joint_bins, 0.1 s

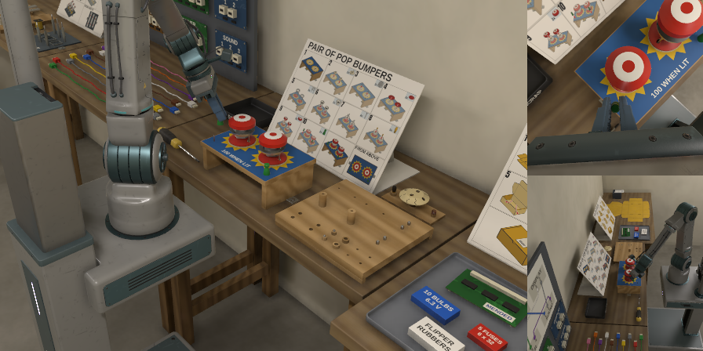R joints -46 2 -10 135 -35 44 103, 386 125 120, 31 -27 -91, -66 -75 0, 11. Torso joints 512. Base. Camera -474 -1009 821, 56 63 -53, 75 -66 1

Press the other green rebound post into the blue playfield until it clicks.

128 127 129 132 126 128 136 0 128 128 128 128
